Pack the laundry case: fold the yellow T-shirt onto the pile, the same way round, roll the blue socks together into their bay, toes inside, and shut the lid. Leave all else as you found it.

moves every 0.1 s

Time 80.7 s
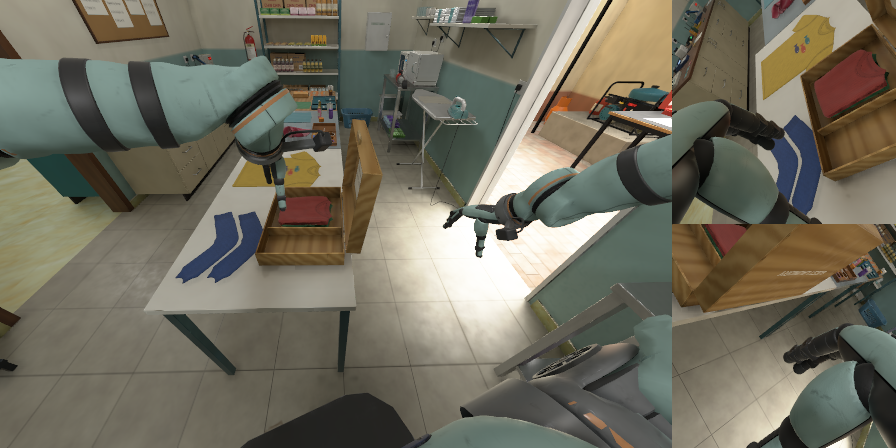C542 R575590341500600500465500594081t513490603i518589604m503590605e596492273 L472558341500600500535500406081t513510603i518411604m503411605e417511278 E479541

R499498498 L499498498
E509500
E531501
E563502
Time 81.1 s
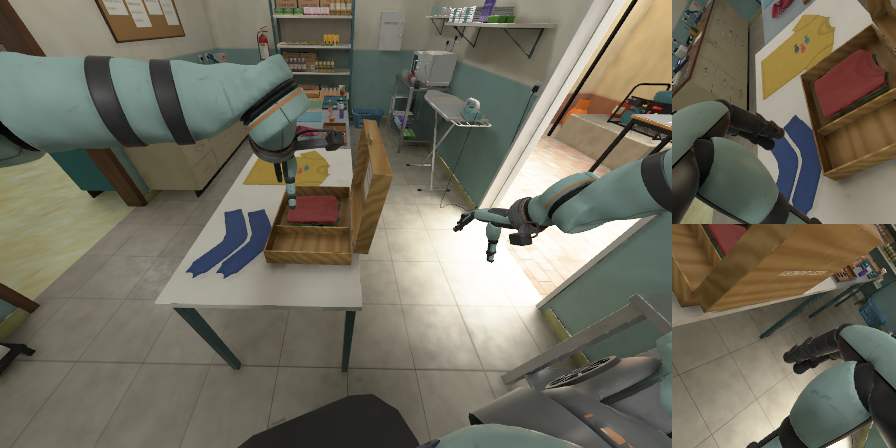C542 R583590335500600500472500596081t513490603i518589604m503590605e598491265 L480558342500600500528500404081t513510603i518411604m503411605e421511284 E483541

E595504
L499499499 E622505
E638505
E642505
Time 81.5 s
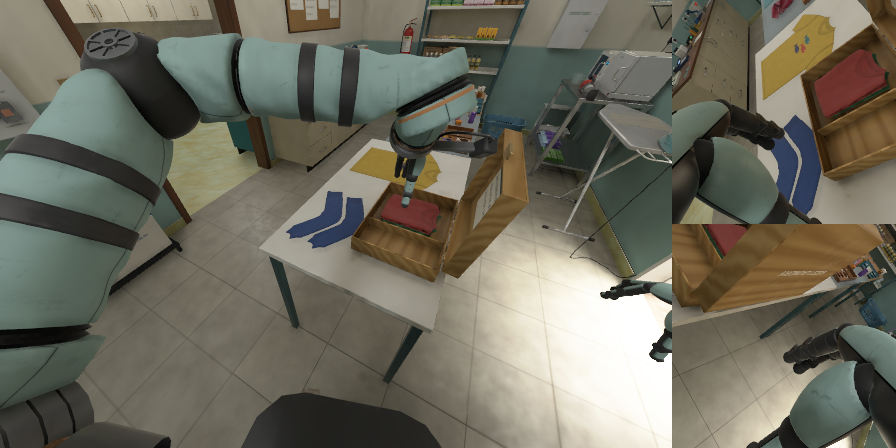C543 R625590278500600500524500597081t513490603i518589604m503590605e604491211 L541557337500600500476500403081t513510603i518411604m503411605e459511316 E514542

E632505
E611504
E580503
E546501
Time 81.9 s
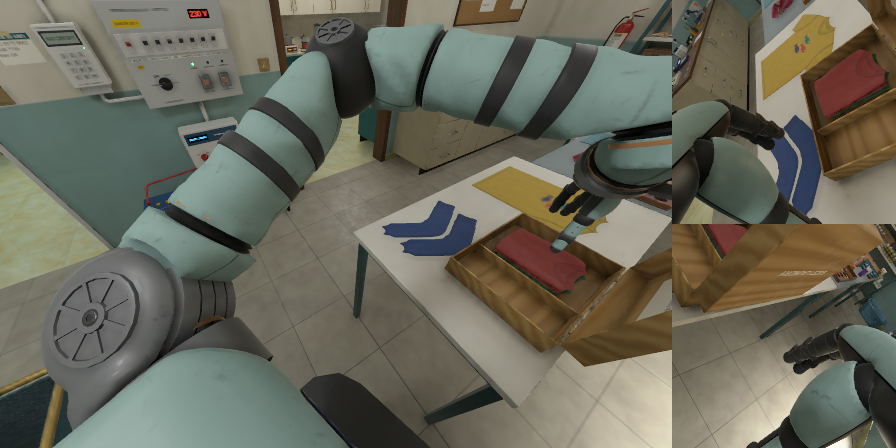C544 R635590220500600500563500578081t513490603i518589604m503590605e586491168 L583557309500600500437500422081t513510603i518411604m503411605e501510325 E539543

hold
hold
hold
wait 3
E496501
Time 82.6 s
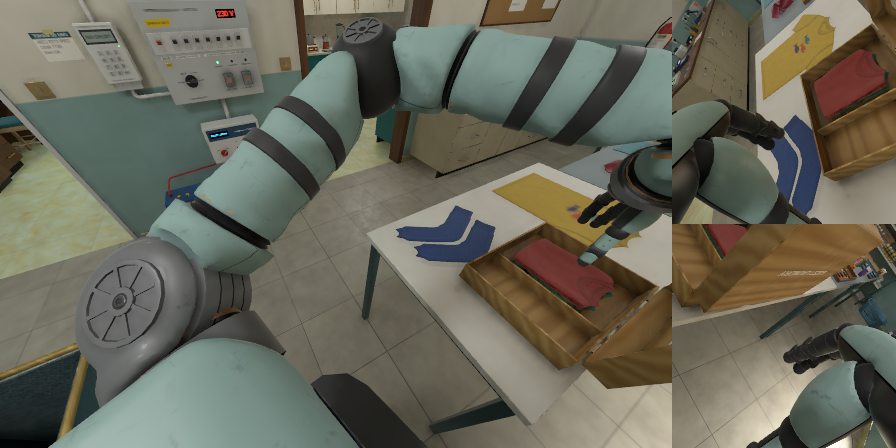C544 R634590211500600500569500573081t513490603i518589604m503590605e581491162 L588557303500600500432500427081t513510603i518411604m503411605e508510325 E543543

E476503
E446507
E413512
E389515
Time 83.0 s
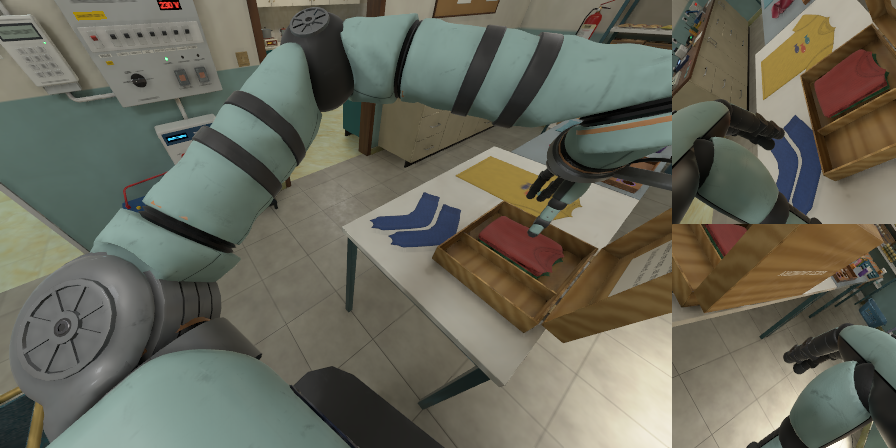C545 R635589237500600500553500585081t513490603i518589604m503590605e593490179 L573557319500600500447500415081t513510603i518411604m503411605e489510325 E532544

E381516
E390514
E416511
hold
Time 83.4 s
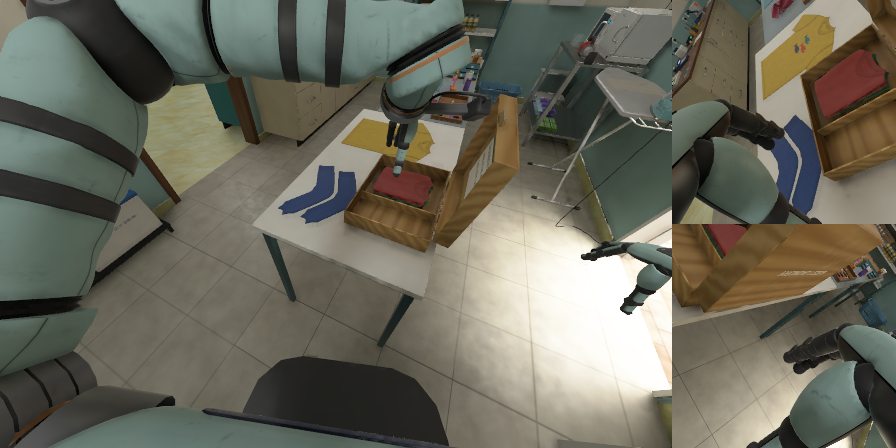C549 R618588295500600500512500599081t513490603i518589604m503590605e605489225 L527555342500600500488500401081t513510603i518411604m503411605e449509312 E507548

hold
hold
hold
hold
hold
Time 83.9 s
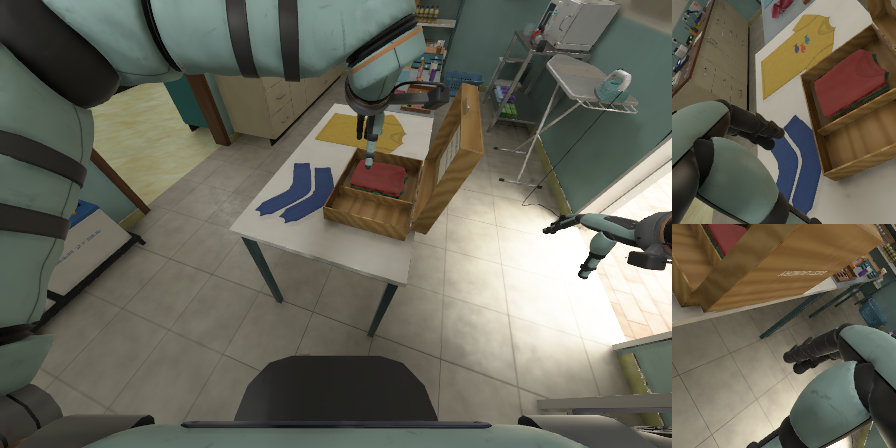C550 R610588309500600500500500600081t513490603i518589604m503590605e605489238 L514555345500600500500500400081t513510603i518411604m503411605e440508306 E500549

hold
hold
B500503498
B500508495
B500512493
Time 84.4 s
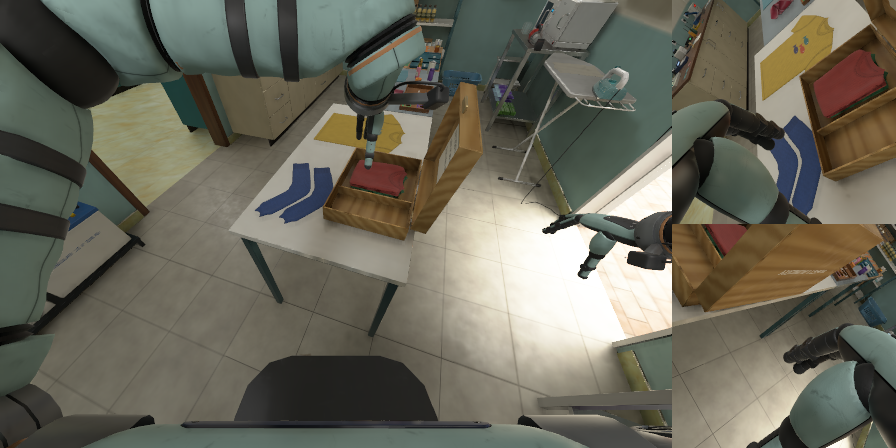C550 R609588309500600500500500600081t513490603i518589604m503590605e604489238 L513555345500600500500500400081t513510603i518411604m503411605e439508306 E500549

R496497499 B500517490
B499522487
B499526485
B500530482
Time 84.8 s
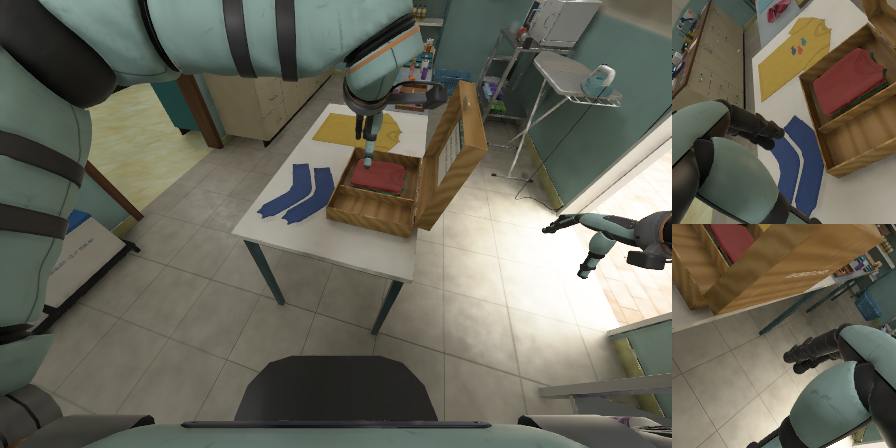C550 R609588309500600500500500600081t513490603i518589604m503590605e604489238 L513555345500600500500500400081t513510603i518411604m503411605e439508306 E500549

B500535479
B500539477
B500542475
B500546473
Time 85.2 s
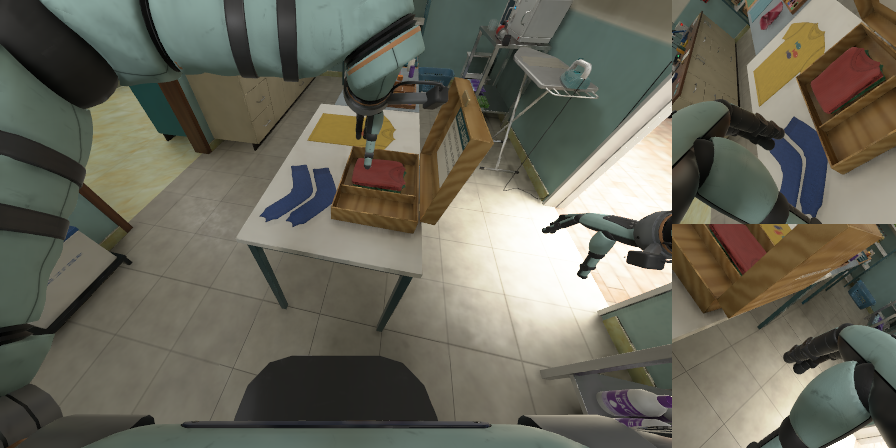C550 R610588309500600500500500600081t513490603i518589604m503590605e607489239 L513555345500600500500500400081t513510603i518411604m503411605e441508306 E500549

B500550471
B500554469
B500557467
B500559464
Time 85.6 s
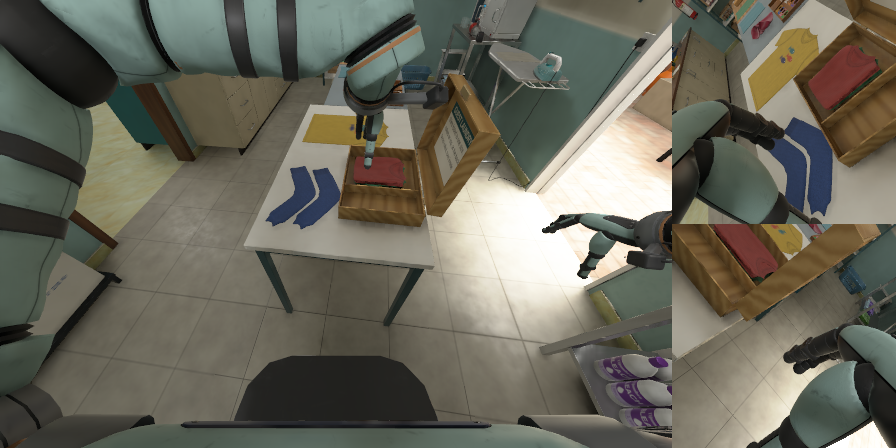C550 R610588309500600500500500600081t513490603i518589604m503590605e608489240 L514555345500600500500500400081t513510603i518411604m503411605e441508306 E500549

B500562463
L499499499 B500565462
B501567461
B501568460
